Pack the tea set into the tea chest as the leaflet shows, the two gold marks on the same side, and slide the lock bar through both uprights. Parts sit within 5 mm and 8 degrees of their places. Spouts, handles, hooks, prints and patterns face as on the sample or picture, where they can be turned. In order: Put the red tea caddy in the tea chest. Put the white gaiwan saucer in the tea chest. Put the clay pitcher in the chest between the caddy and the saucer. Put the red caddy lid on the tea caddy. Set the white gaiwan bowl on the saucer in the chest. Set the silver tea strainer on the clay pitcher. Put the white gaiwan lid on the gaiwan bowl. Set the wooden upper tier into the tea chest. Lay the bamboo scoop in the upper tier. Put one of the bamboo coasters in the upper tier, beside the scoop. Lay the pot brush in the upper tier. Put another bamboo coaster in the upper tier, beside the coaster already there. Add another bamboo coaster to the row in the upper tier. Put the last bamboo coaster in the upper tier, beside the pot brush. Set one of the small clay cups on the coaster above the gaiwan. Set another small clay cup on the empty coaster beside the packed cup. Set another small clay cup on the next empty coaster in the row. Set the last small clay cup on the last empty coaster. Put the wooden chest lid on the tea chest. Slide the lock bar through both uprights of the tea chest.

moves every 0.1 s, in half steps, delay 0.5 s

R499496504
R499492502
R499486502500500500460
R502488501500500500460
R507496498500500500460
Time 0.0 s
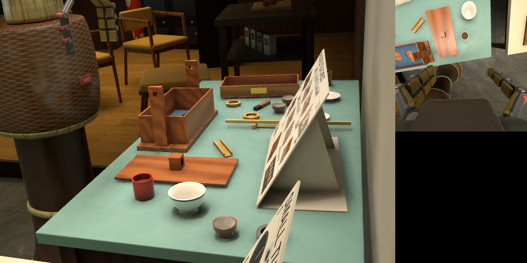C521 R436548513499600501458500409132e398401572

R511516494500500500460
R515536489498500499460
R518560486500500500460
R524576481
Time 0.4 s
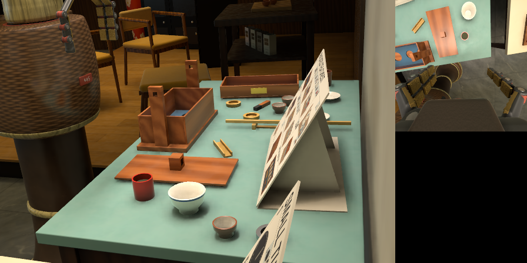C521 R436546512499600501458500409129e398401572

R528588478
R530594477
R530596477
R529596479497500497500
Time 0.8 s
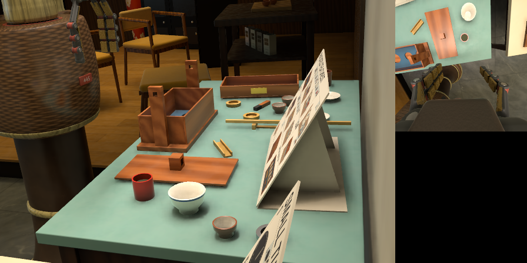C521 R439551510499600501458500409096e400403570

R530596477
R530596477
R530594477
R528592478
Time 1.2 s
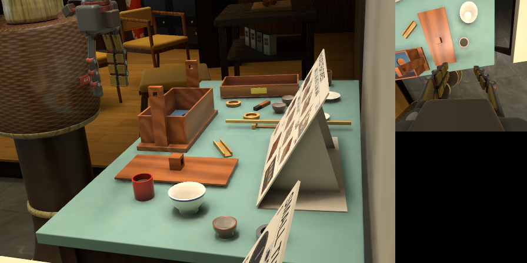C521 R445570505499600501458501409070e409415558

R524580481
R518564486
R515542489
R508526495
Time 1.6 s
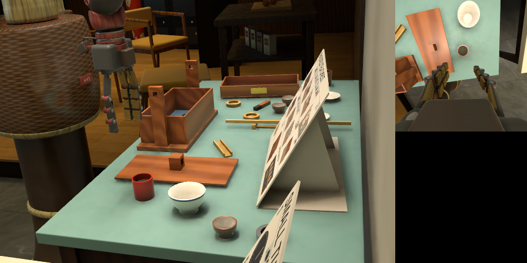C521 R451591500499600501458501409070e417431548

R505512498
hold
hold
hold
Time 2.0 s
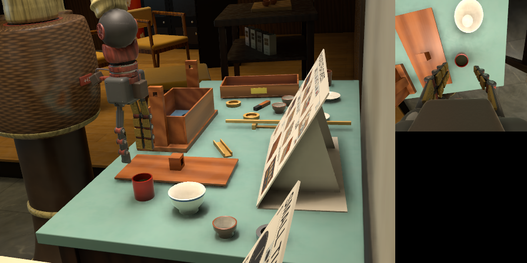C521 R456607496500600501458501409070e423446542

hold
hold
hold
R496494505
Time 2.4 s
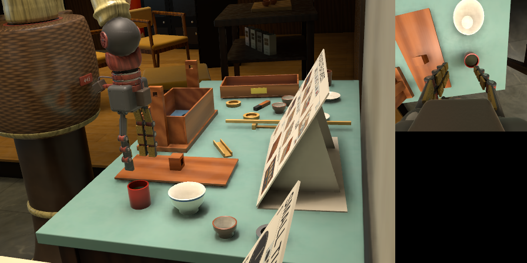C521 R457610495500600500458500409070e425451540

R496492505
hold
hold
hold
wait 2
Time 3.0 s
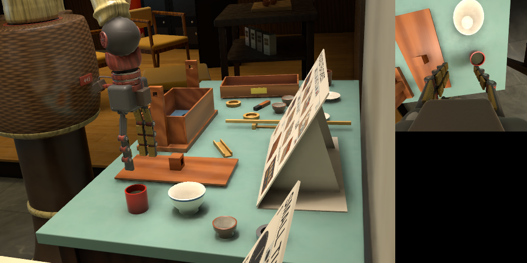C521 R457609495500600500458500409070e425450540

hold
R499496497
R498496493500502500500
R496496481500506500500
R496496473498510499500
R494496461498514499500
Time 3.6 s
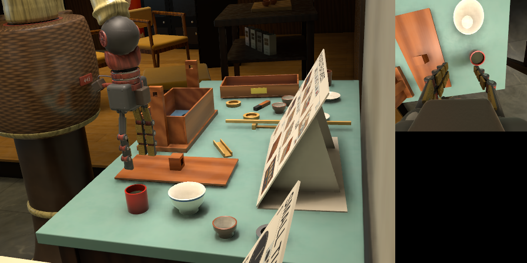C521 R457609496500600500458500409070e424450540

R494496455500516500500
R495496457500516500500
R497496464498514499500
R495496479
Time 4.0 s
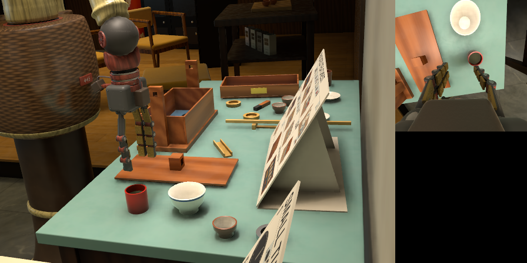C521 R457609493500600500456500410070e424451540

R499494487498504499500
hold
R499496502500502500500
hold
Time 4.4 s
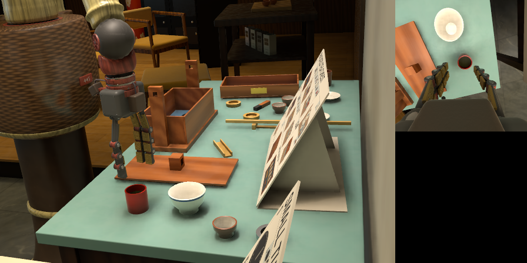C521 R456609484500600500446500416070e422454536

hold
hold
hold
hold
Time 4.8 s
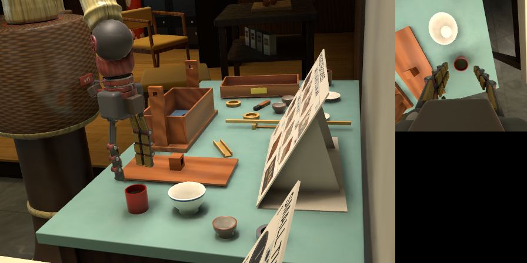C521 R455609481500600500444500417070e421455535

R499506502
R497516501
R497534503
R499546502
R499552504
R499546502
R499532504
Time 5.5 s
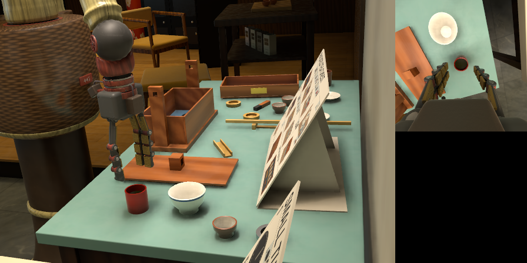C521 R455609481500600500444500417070e422455534

R499518504
R499506504
hold
hold
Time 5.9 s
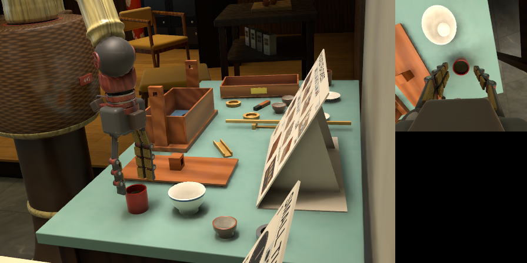C521 R455619481500600500444500417070e423463532

R499496502500500500473
hold
hold
hold
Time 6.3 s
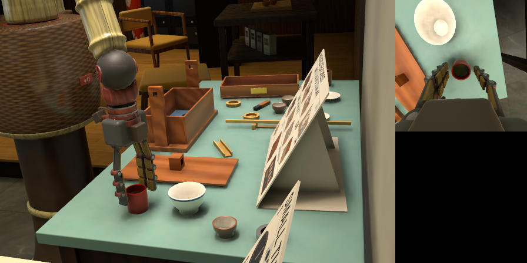C521 R455624481500600500444500417070e423467531

hold
hold
hold
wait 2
R499496502500500500492
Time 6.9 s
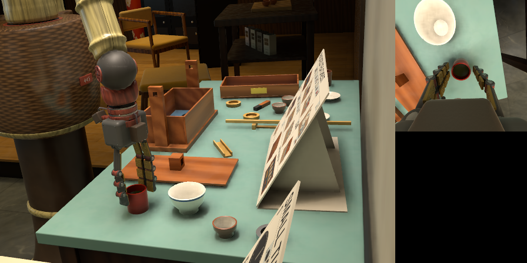C521 R455624481500600500444500417062e423468531

hold
hold
hold
hold
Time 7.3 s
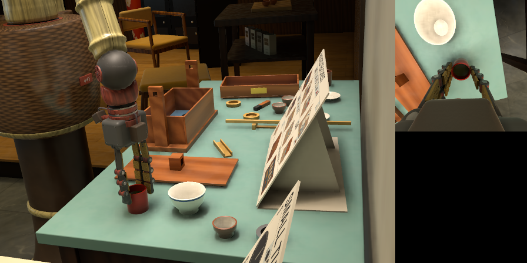C521 R455624481500600500444500417048e423468531

hold
R499486504
R499474504
R499454504
R499438508500498500500
R501426513500496500500
R503426520500494500500
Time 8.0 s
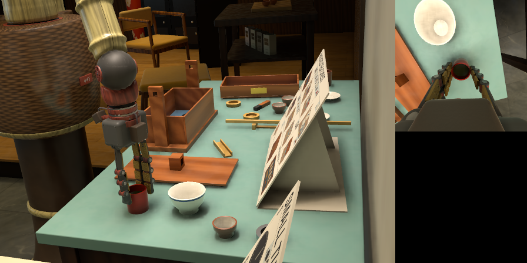C521 R455624481500600500444500417048e423468531

R502428529499494502500
R502430535501492503500
R505432543502488501500
R507434550502484501500
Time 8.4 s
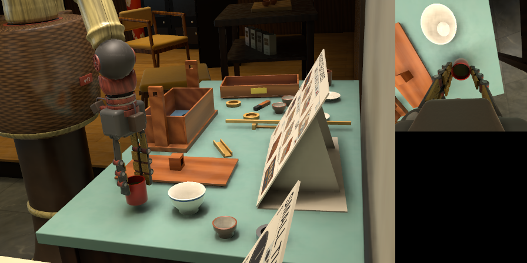C521 R455617481500600500444500417048e422461533

R509432566500480500500
R512430582500476500500
R512434597500472500500
R513440606502470501500
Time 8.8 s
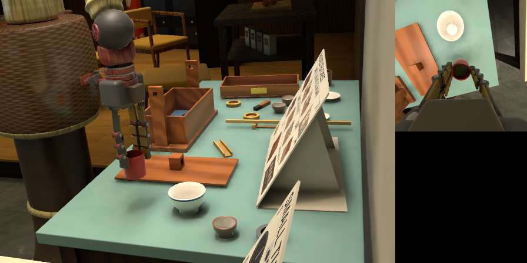C521 R456603486500600499448499415048e422448539

R515448611502468501500
R515452611502466501500
R515456613502466501500
R516454613502466501500
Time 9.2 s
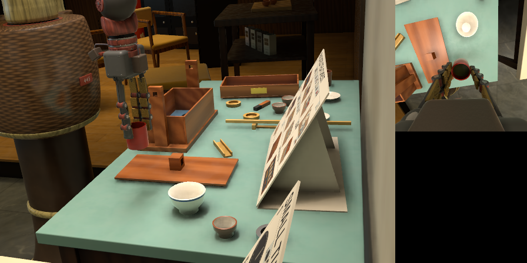C521 R458590498500600499460499408048e421434548

R516454615502466501500
R514454615502466501500
R514454615502466501500
R515458613502466501500
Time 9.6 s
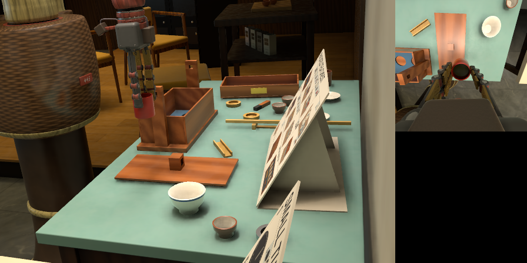C521 R461579520500600499481499402048e421422563

R515468611502464501500
R516482605504462500500
R514508591504460500500
R509532576503460499500
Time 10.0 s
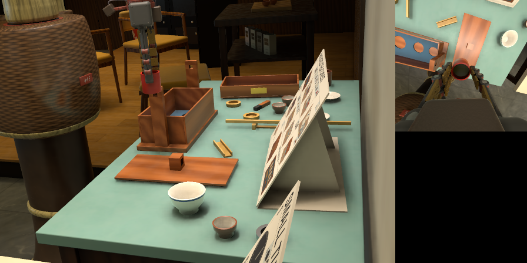C521 R464570543500600499505499400048e420412578

R507558559502458501500
R505576543502460501500
R503584527501464498500
R500582517501468498500e563558488
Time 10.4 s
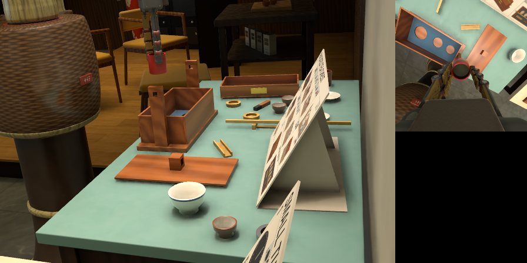C521 R468564565500600499530499405048e419405592

R499570508501474498500e555554485
R497558503501482498500e544548487
R496540500501488498500e530536490
R496522499
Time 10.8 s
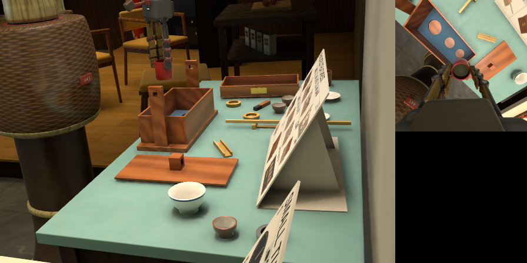C521 R470574578499600500556500417048e427411595

R498506499500496500500
hold
R498496499
hold
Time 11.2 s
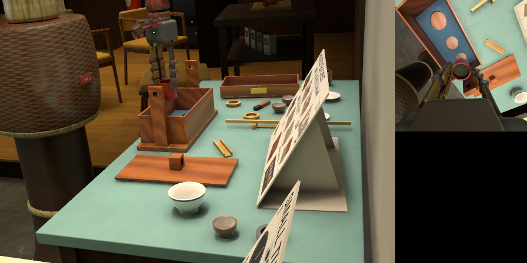C521 R470590580499600500570501429048e437422593

hold
hold
R497498497
hold
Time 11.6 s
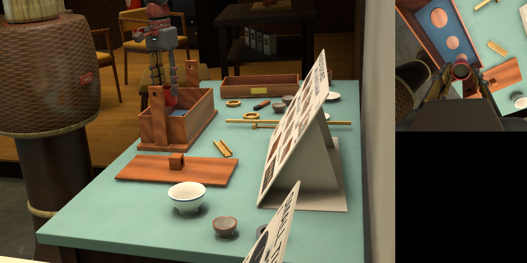C521 R470593581500600500573500431048e439424592

R497498497
hold
R496496499
hold
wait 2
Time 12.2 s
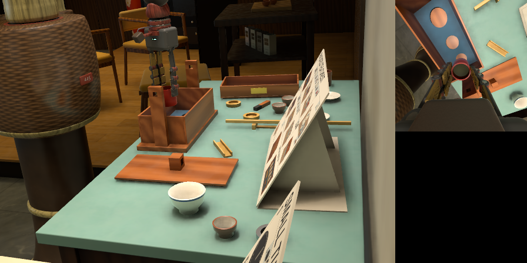C521 R470593580500600500573500431048e439424592

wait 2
R497506497
R496518494
R496538494
R498552495
R497562497
R496566499
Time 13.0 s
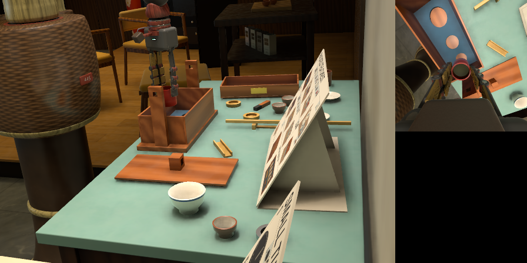C521 R470593580500600500573500431048e439424592

R496564500
R497556501
R496542500
R498528499
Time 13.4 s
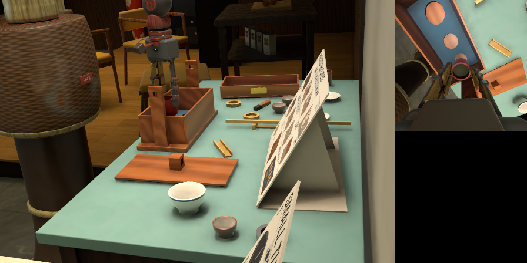C521 R470602579499600500573501431048e443431590

R498518499
R498514499
hold
hold
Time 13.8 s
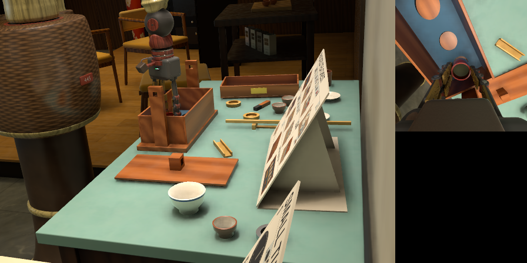C521 R470616579499600500573501431048e450442587

R498498499
hold
R498500499500500500512
hold
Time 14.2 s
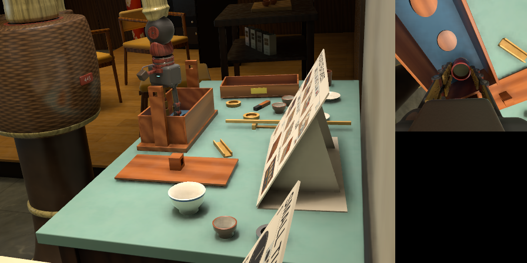C521 R470620579500600500573501431048e452447586

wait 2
R498496499
hold
R496494499
R496488499
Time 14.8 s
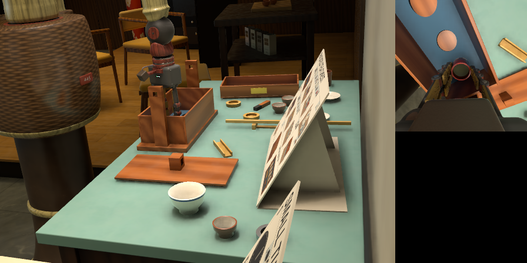C521 R470620579499600500573501431049e452448586

R498480499
R498462499
R497446501
R498430499
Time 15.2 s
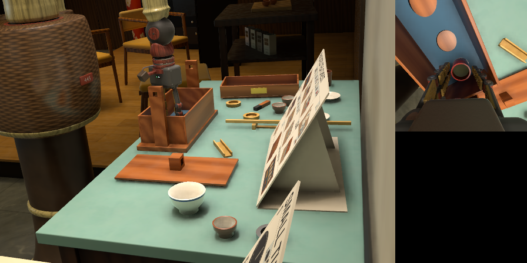C521 R470620579499600500573501431060e452448586

R496424500
R498418499
R498418499
R498418499
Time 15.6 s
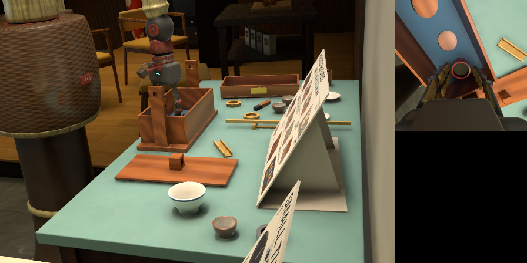C521 R470617579499600500573501431060e450445587

R498422499
R498428499
R498438499
R496454499
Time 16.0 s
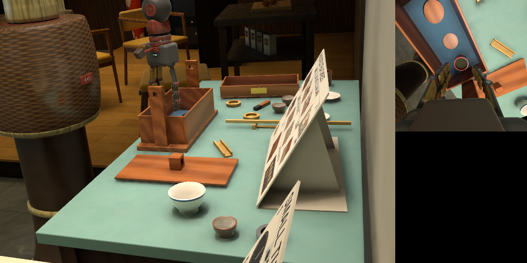C521 R470602579500600500573500431060e444432590

R496470499
hold
hold
R498498499
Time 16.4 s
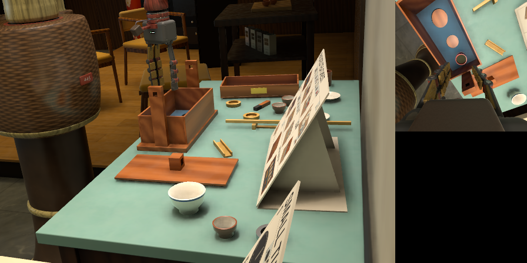C521 R470587579500600500573500431060e435419593

hold
hold
B501505500
B503515500
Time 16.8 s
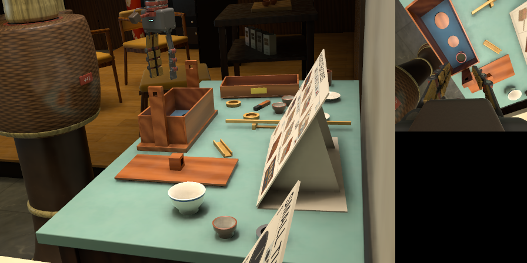C521 R470580579500600500573500431060e431415594

B505526500
B507536500
B509546500
B511554500
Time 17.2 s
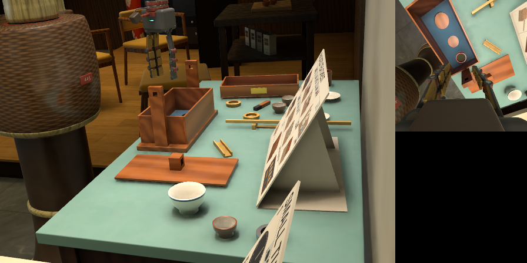C521 R470580579499600500573501431060e431415594

B512561500
B512566500
B513569500
B514570500
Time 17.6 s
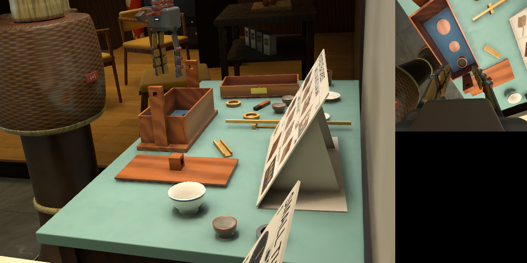C521 R475580586500600501572501431060e437415602

B514570500
B513569500
B512565500
B511559500
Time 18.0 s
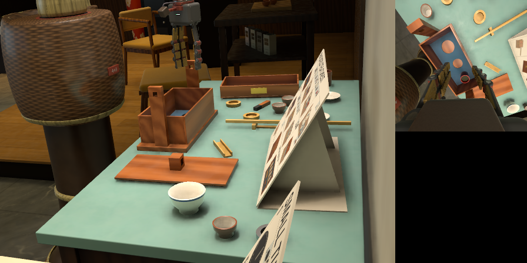C521 R489580606499600500572501431060e451415622

B510551500
B508543500
B506533500
B504522500
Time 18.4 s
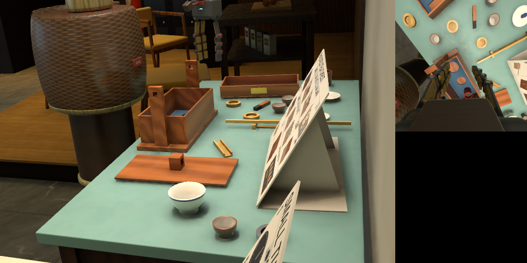C521 R506580630499600500572501431060e467415645

B502511500
hold
hold
hold
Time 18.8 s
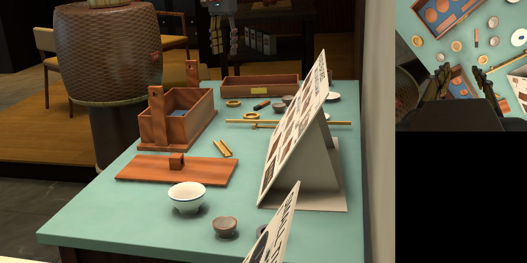C521 R519580648499600500572500431060e480415663

hold
hold
hold
hold
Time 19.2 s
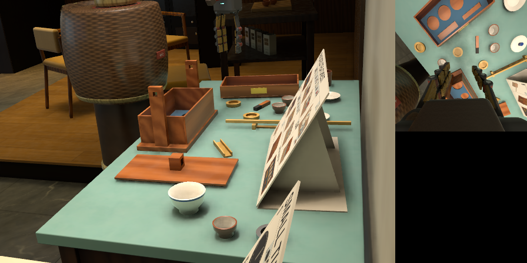C521 R522580653499600500572501431060e483414668

hold
R496488499
R500478500500500500540
R513468501500502500540
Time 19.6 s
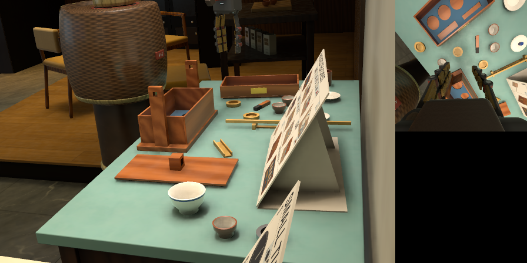C521 R522580653499600500572501431060e484415668

R525468501500506500540
R548484499500510500540
R565508497500512500540
R582532497500514500540
